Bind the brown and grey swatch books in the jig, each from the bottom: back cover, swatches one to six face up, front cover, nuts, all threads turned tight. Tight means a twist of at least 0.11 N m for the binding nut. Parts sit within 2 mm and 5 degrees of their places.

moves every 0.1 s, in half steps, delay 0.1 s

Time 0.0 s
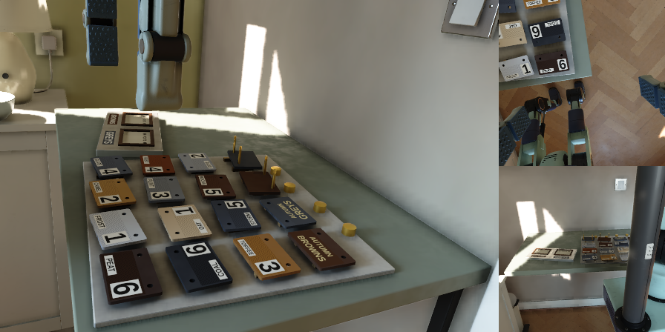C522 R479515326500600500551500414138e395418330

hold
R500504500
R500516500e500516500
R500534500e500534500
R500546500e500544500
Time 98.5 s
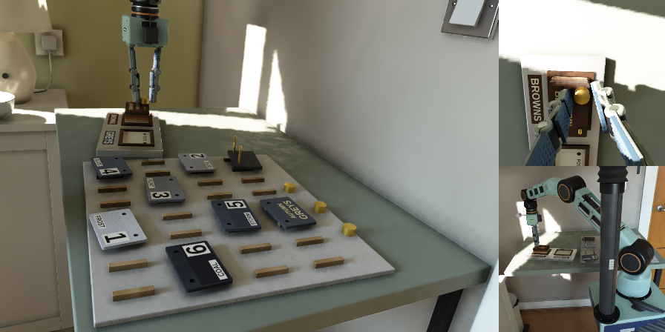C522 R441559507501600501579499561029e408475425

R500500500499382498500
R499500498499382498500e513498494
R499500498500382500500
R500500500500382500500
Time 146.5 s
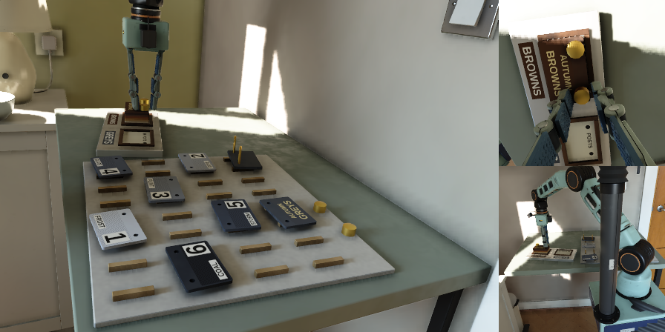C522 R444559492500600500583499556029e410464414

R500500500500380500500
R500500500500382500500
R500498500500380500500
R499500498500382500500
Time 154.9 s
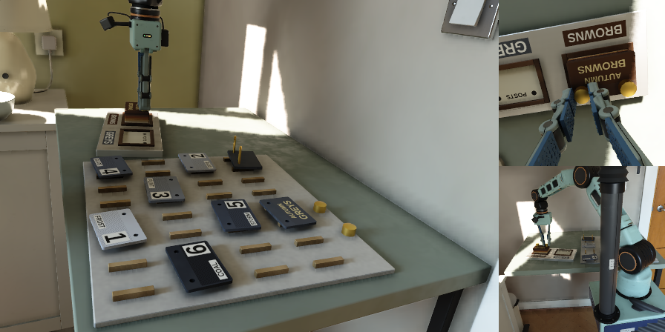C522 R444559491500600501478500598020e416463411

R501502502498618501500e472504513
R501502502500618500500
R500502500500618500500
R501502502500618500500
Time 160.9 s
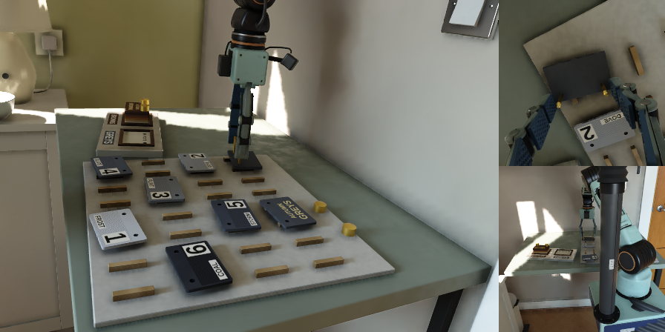C522 R502564444500600499520499402076e426465408

hold
hold
hold
hold
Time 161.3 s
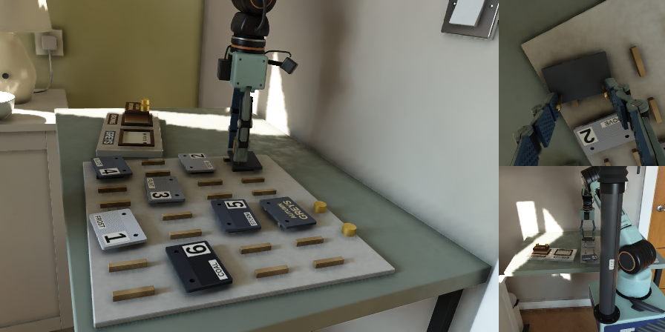C522 R502565444500600499520499402063e426466408

R498498501500500500493
R494486502500498500504
R487476506500496500500
R474478509500484500500
R463486513500468500500
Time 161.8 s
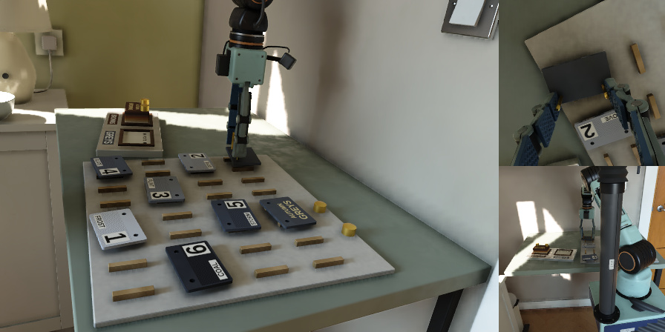C522 R501563445500600499522499402063e425465407

R459492516500448500500
R458494515500430500500
R458498515500416500500
R459498516500408500500
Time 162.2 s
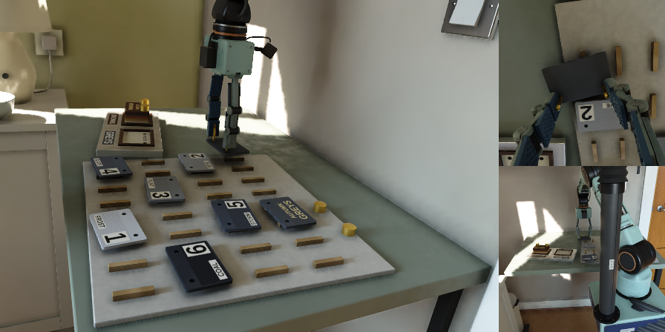C522 R492560448501600499556499417063e421460404

R459498516500406500500
R458500515501404502500e490486485
R458500515501406502500
R456500516500406500500
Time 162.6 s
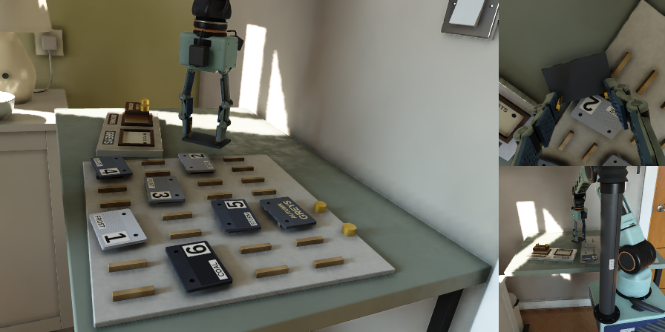C522 R482560452500600500598500482063e418456399

R459498516500404500500
R458500515500406500500
R458500515500404500500
R458500515500404500500
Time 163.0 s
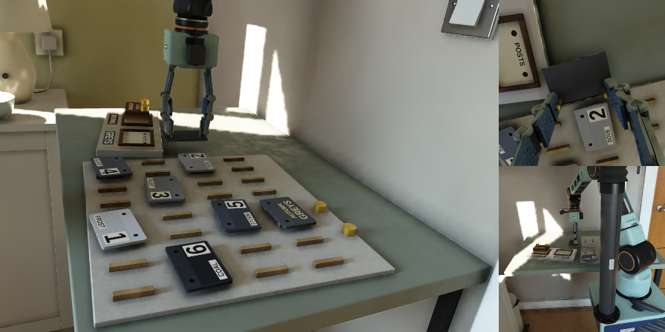C522 R474560456500600500590500544063e417454397

R460500515501408502500
R459500516501406502500
R458500515500408500500
R458502515500414500500e492496496
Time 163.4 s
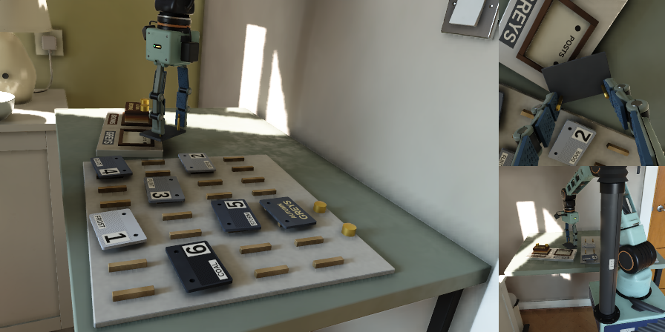C522 R464560459500600501538500592063e417452394

R458502515500428500500
R458502515500446500500
R462502514500468500500
R468504514501484502500
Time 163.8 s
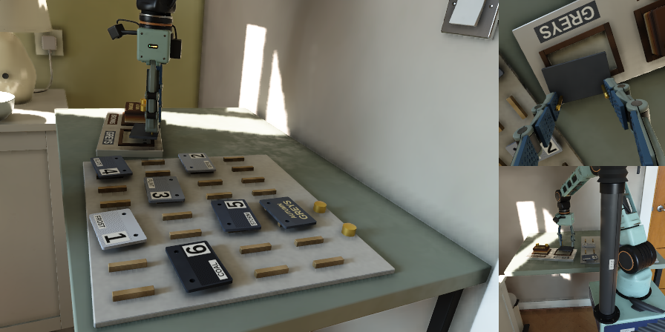C522 R454561463500600500481500598063e415452393

R481506508501494502500
R494506502
R500506500500500500500
R502506499
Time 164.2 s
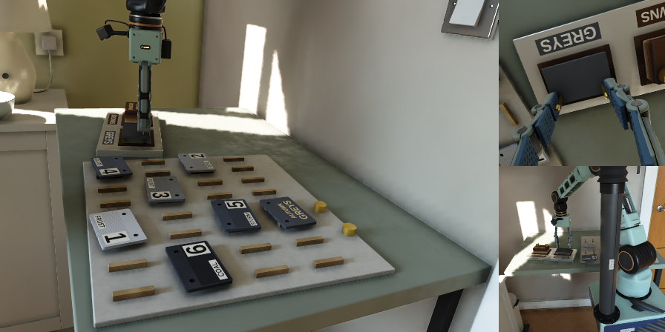C522 R451562465500600501477499597063e415452394

hold
R500502500
hold
hold
hold
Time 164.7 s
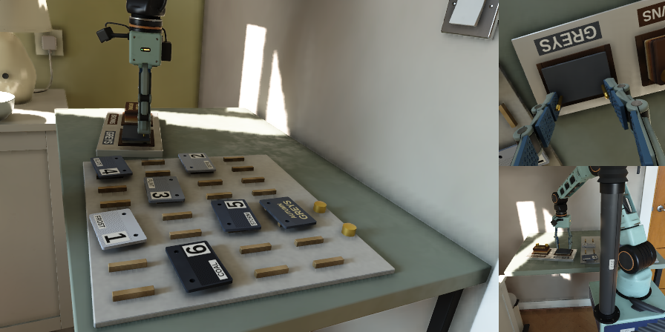C522 R451563465500600501477499597063e415452394

R500500500
R501502502
hold
R500502500
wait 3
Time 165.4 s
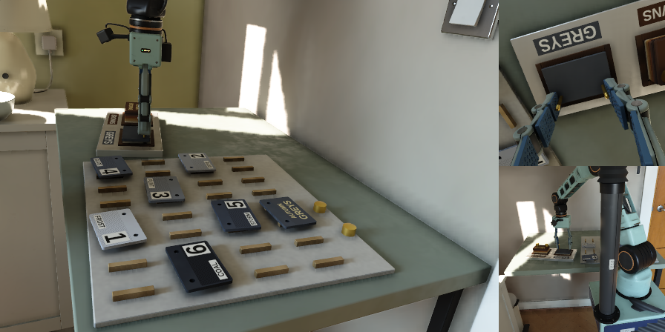C522 R451563465500600501477499597063e415452394

R500502500
R500502500500500497500
R500504500
R500506500502500499500
R501508502
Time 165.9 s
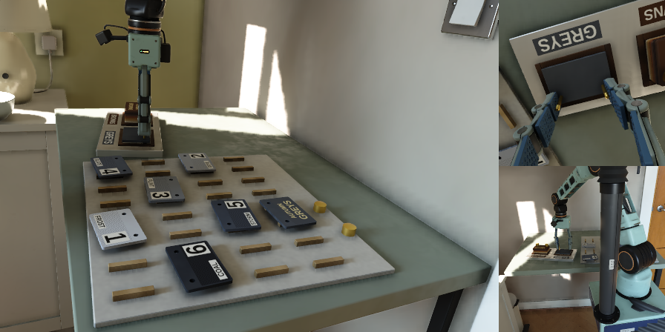C522 R451564465501600501477500597063e415452394

R500508500498500501500
R498508501
hold
R500500500
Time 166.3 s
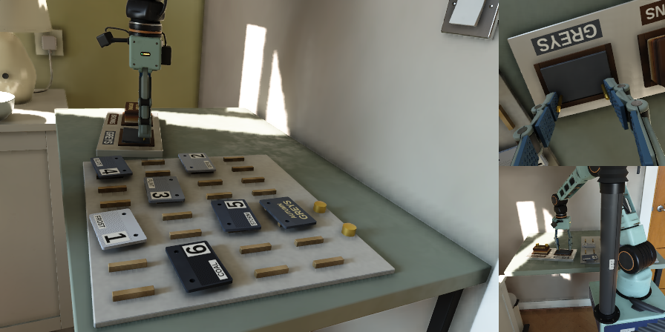C522 R451565465501600500477500597063e415452395

hold
hold
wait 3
R497492500504500492500
R497486500504500486500
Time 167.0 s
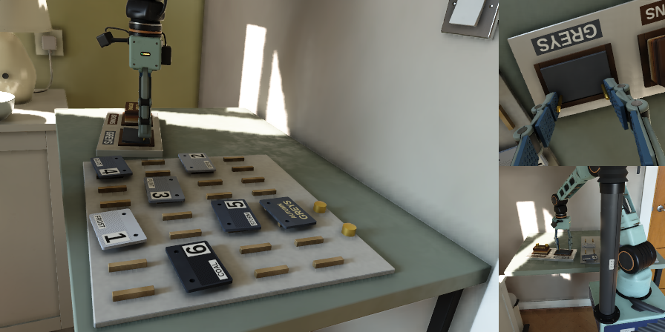C522 R451565465501600501477500597063e415452395

R497490500502500487500
hold
hold
hold
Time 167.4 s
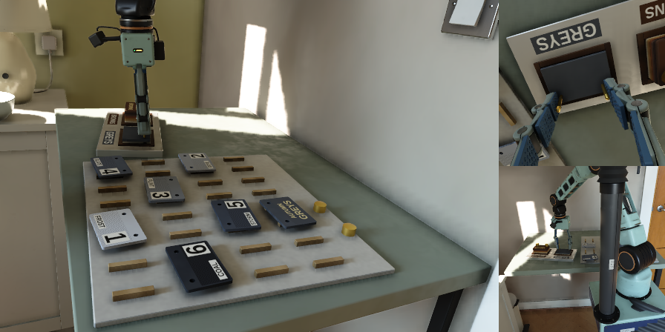C522 R450563465508600502477500597063e412450393

hold
R502504499
R503508500500500497500
R500510500
R500500500500500500500
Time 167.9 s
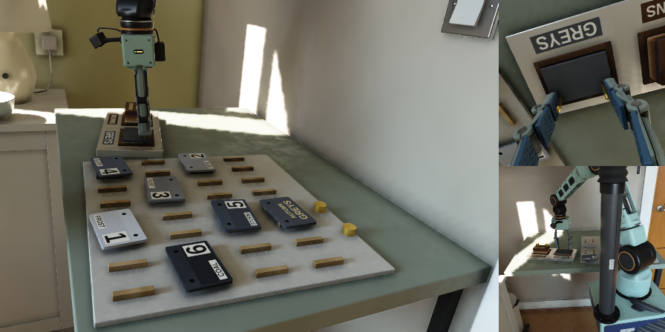C522 R451564465509600502477500597063e412450393

hold
R503498500500500500500
hold
hold
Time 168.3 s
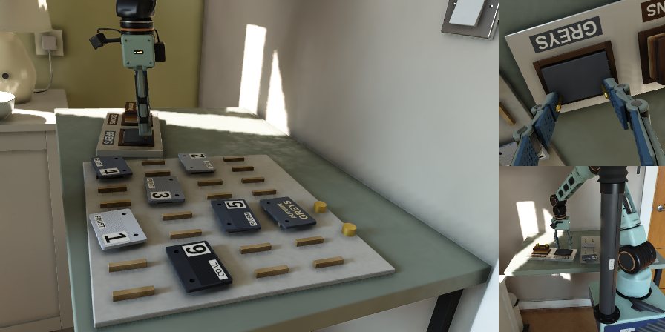C522 R451564465509600502477500597063e412450393

hold
R498494501498500507500
R498488501496500514500
R500492500498500513500
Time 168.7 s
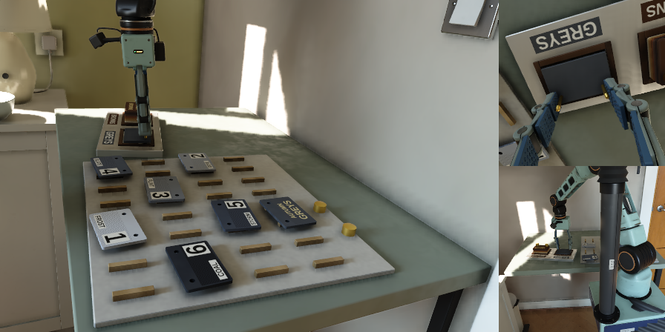C522 R451563465507600502477500597063e412451393

hold
hold
R500502500
R500504500
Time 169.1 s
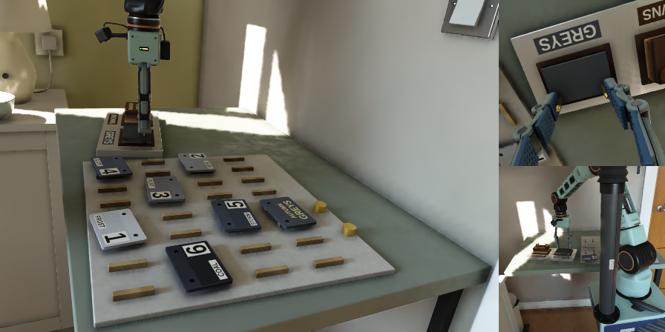C522 R451562465502600501477500597063e414451394

R500504500501500502500
R500504500
R500504500501500502500
R500506500
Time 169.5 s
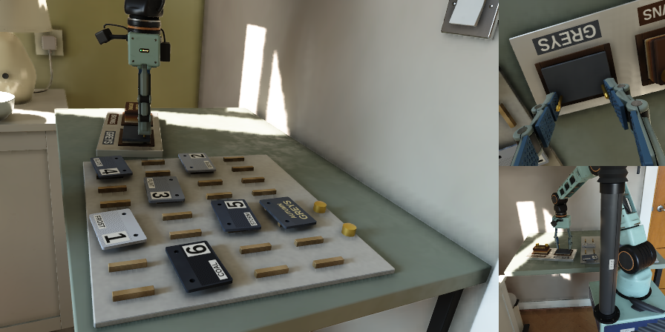C522 R451563465501600501477499597063e415452394

R500508500
R500508500499500498500
R500508500
hold
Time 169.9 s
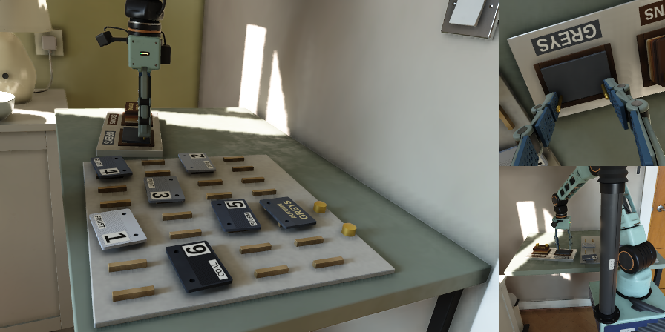C522 R451565465501600501477499597063e415452394

R500500500
hold
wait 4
R499492498502500493500
R499486498504500486500
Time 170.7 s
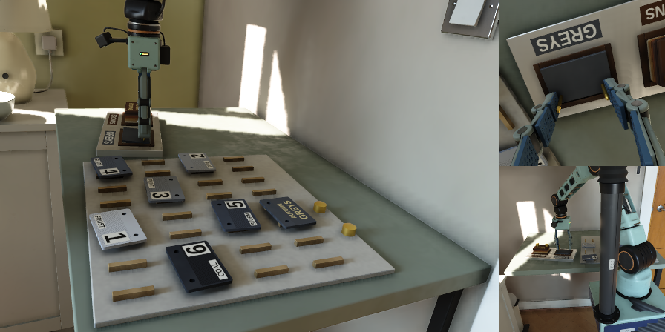C522 R451565465502600501477499597063e415452395

R499490498502500487500
hold
hold
hold
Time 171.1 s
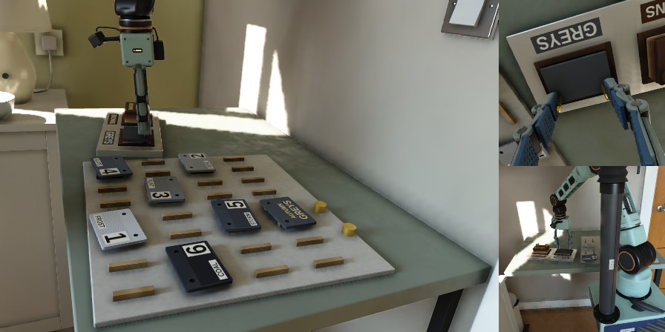C522 R451563465509600502477500597063e412450393

hold
R500502500
R501508502503500500500
R501510502
R500500500500500500500
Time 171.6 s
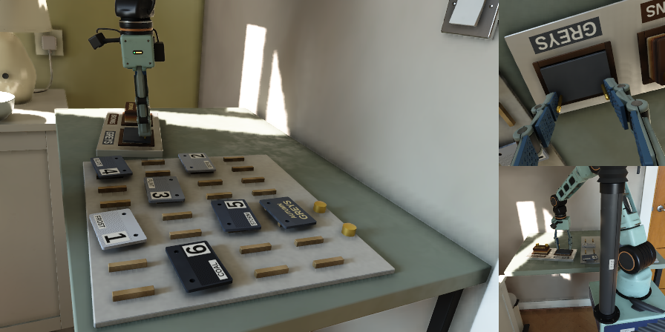C522 R451564465509600503477499597063e412450393

hold
R500500500501500502500
hold
hold
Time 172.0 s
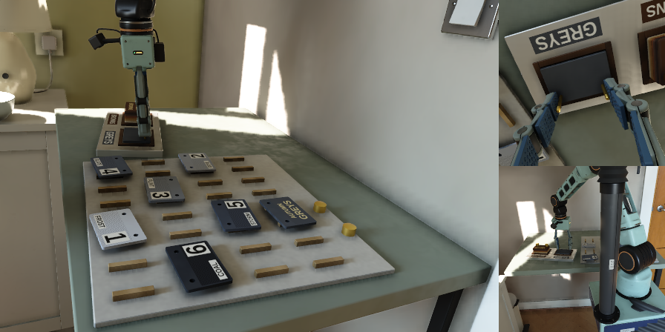C522 R451564465509600503477499597063e412450393

hold
R500498500
R500492500
R498488501499500498500
hold
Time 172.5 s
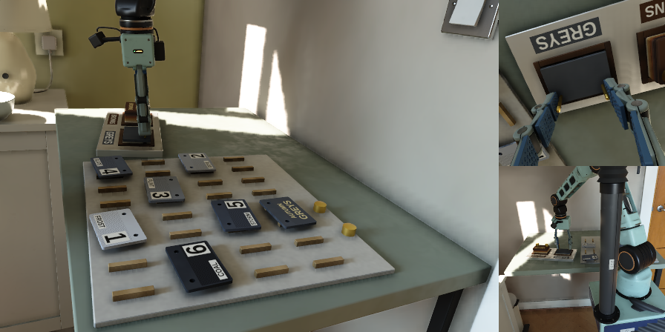C522 R451563465509600503477499597063e412450392

hold
R500502500498500501500
hold
hold
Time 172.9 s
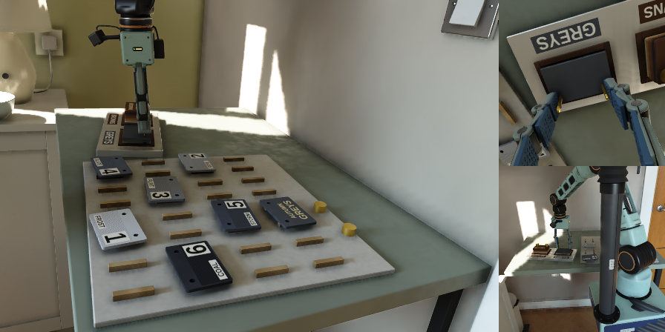C522 R450563465509600502477500597063e412450393

hold
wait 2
R500502500498500501500
R500504500
R500506500
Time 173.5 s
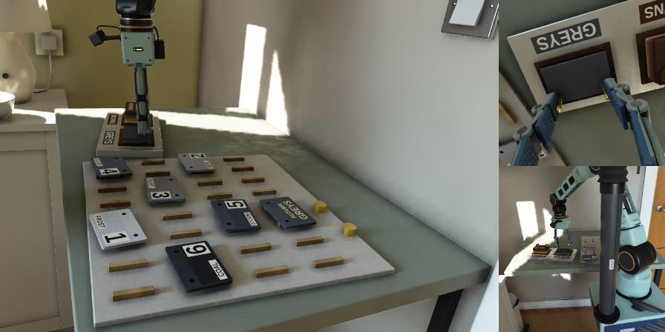C522 R450563465508600502477500597063e412451393

R500506500
R502508499
R500508500502500499500
R500506500
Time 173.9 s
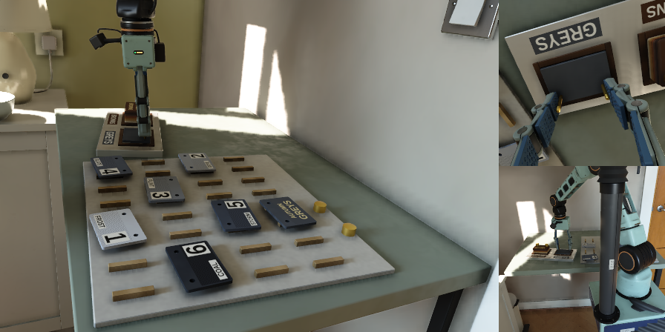C522 R451565465508600502477500597063e412451394

R499504498
R500502500
hold
hold
R500500500500500500512
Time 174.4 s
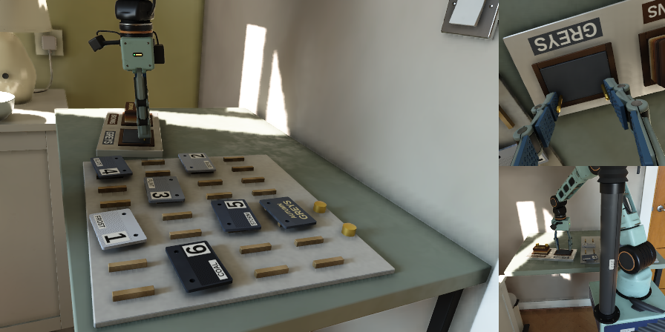C522 R450565465509600503477499597063e412451393

hold
hold
hold
R500492500
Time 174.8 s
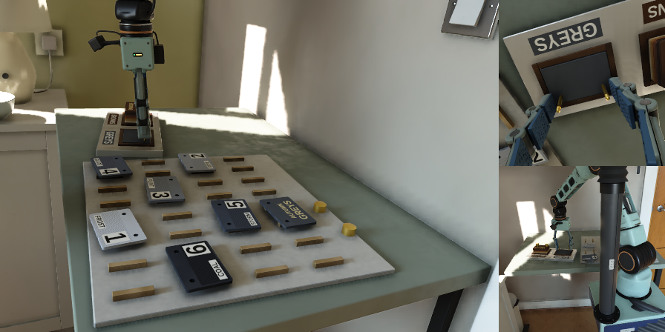C522 R450565465509600503477499597076e412451393

R497476500
R496460498
R496452498
R496464498
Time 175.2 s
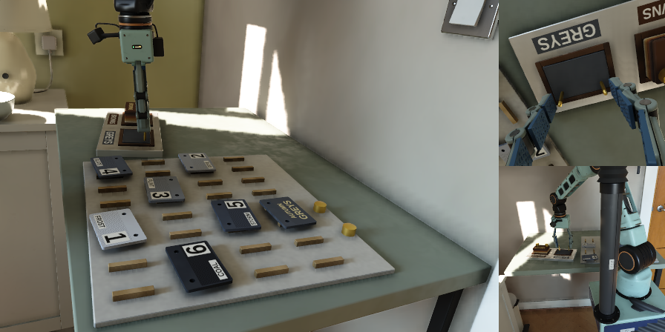C522 R450560465509600503477499597076e411449391

R497482500e480496501
Re473500512
Re475500514
Re479502512
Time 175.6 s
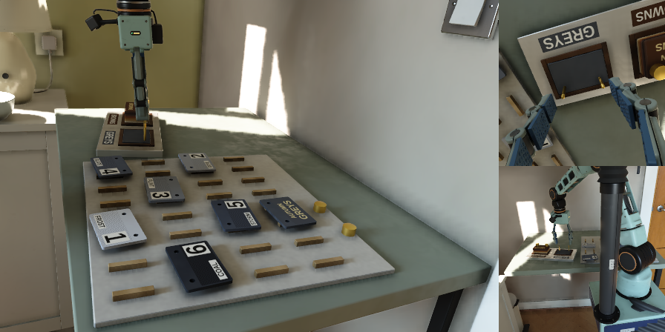C522 R449555465509600503477499597076e407448391

Re479502512
R501498492500502500488e478500505
R506488461501506502500e482486476
R512482424501512502500
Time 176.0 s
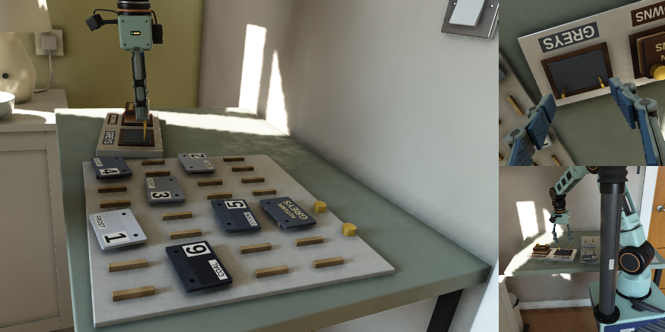C522 R449555464509600502477500597073e402448393

R515486401500524503500
R516494392497536503500
R518500391497544503500
R519500389498548504500
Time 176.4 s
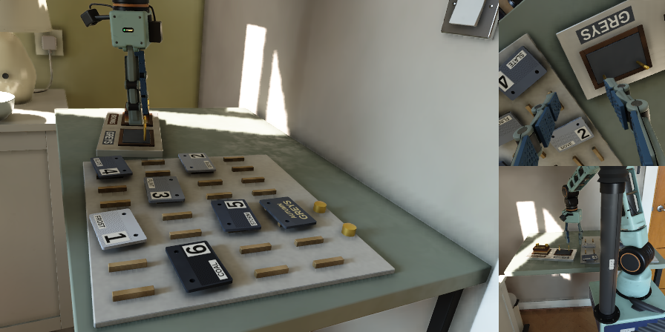C522 R453552442508600501499499600064e399442376

R519500389498548504500
R518500391498548504500
R517502394498550504500
R518502391498550504500
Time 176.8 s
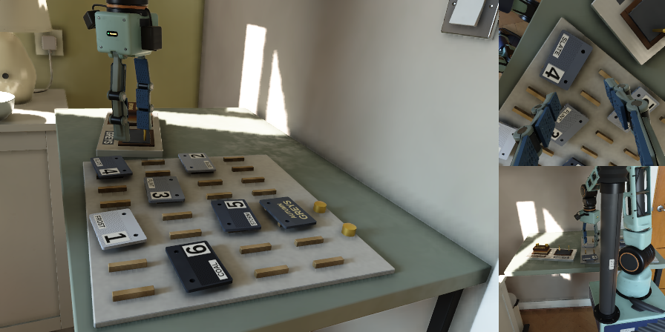C522 R456552420505600500530499595064e398440365

R516500392500548503500
R517502394500548503500
R519506395500548503500
R519512395500546503500
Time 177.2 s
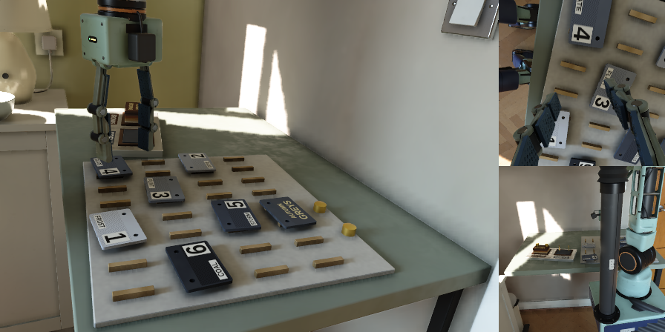C522 R460553396502600499564499577064e394439353

R517526399500540503500
R514538412500532503500
R511544441498522501500
R507540471499510498500
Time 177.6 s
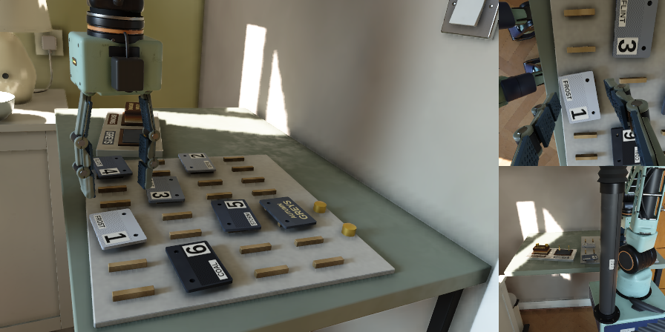C522 R463559372499600501585500552064e394439351

R504524489
R500508497
hold
hold
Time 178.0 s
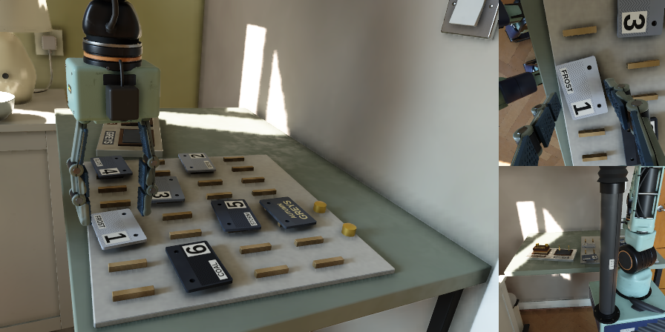C522 R464563370500600500587500550064e396439353

hold
R501502502
R503510500
R503518497499502498500
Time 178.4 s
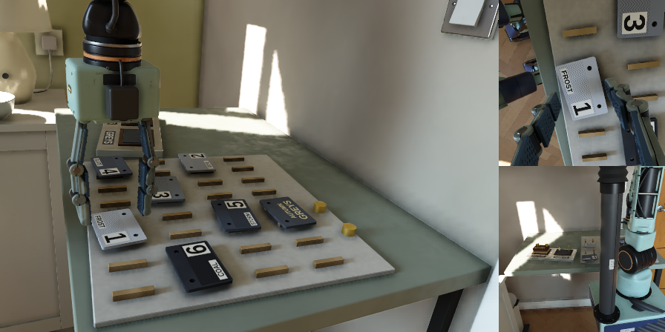C522 R464564370500600500586500550064e396439353

R503520497
R502518499500500500500
R500512500
hold
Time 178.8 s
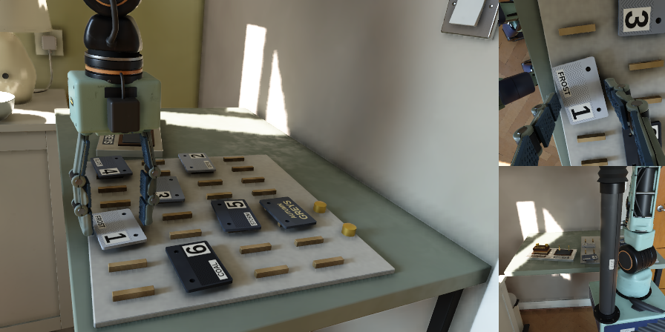C522 R465568370501600500587500550064e399439357

hold
R500500500500500500486
hold
hold
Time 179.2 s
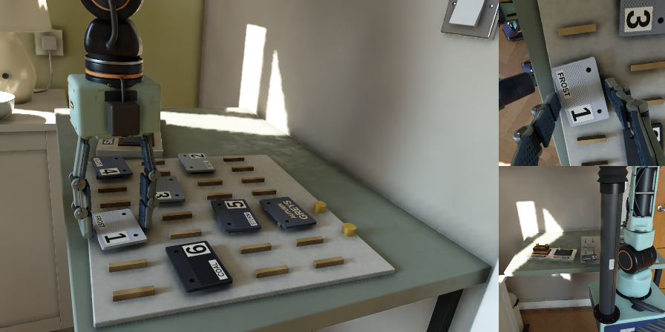C522 R464568370501600500587500550063e399439357

hold
hold
hold
R500496500500500500493
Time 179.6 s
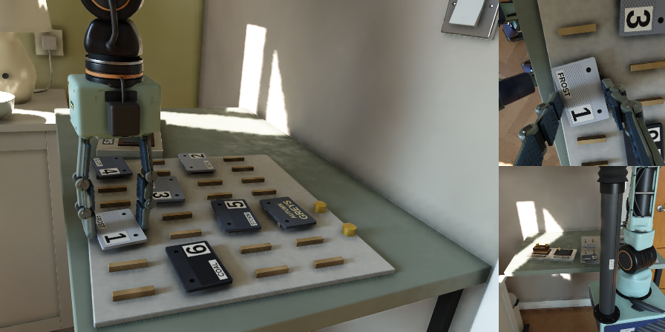C522 R464568370501600500587500550055e399439357

R500480503500500500504
R498460510
R493446535500502500500
R488444563500504500500
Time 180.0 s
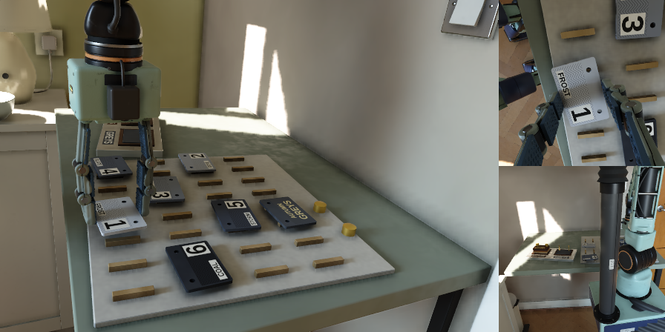C522 R464562372501600500587499549055e396439354

R483462585498506501500
R481482598501508502500
R479494602501510502500
R477498603501510502500
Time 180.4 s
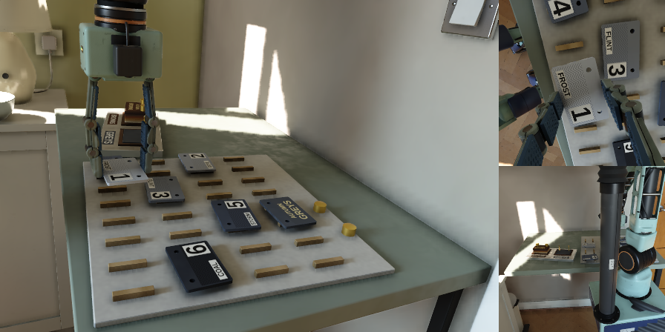C522 R460555391501600499589500545055e394439353

R480500603503510500500
R480500603503510500500
R480500603503510500500
R480500603503510500500
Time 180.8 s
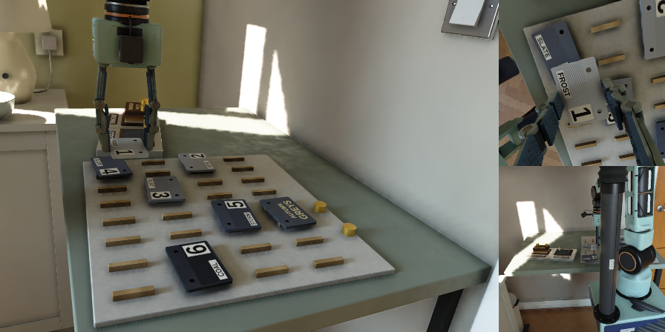C522 R456555414500600499593500538055e398440363

R480500603503510500500
R480500603502510499500e507514564
R480500603502510499500e503518568
R479500605503510500500
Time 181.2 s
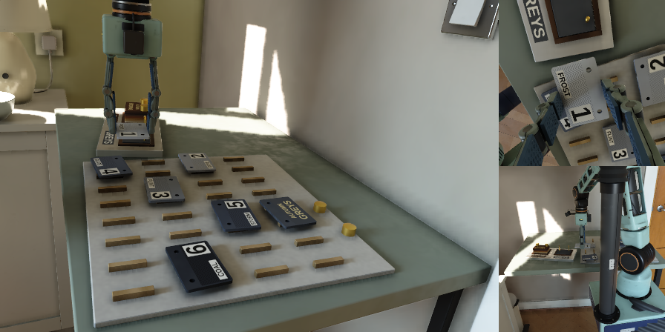C522 R451555440501600499596499529055e401443380

R482500602503510500500
R482500596501508502500
R485502578
R490504553
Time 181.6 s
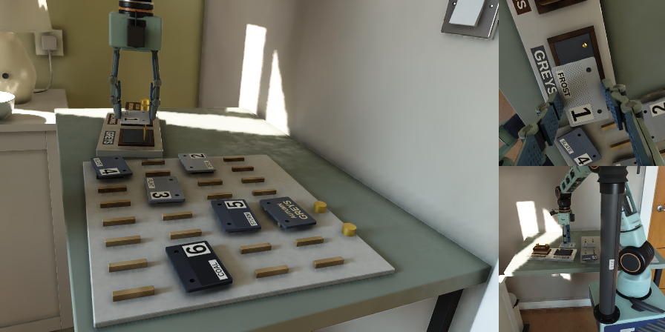C522 R447555461500600499597500524055e402449394

R495504525
R498506507502500499500
R500506500
R502504499
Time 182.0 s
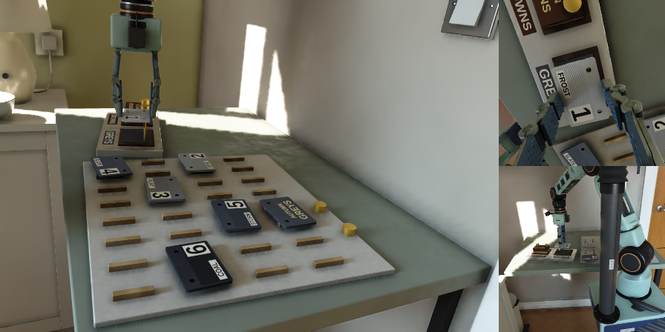C522 R446556464501600500597499524055e402450396

R502504499
R500502500
hold
hold
hold
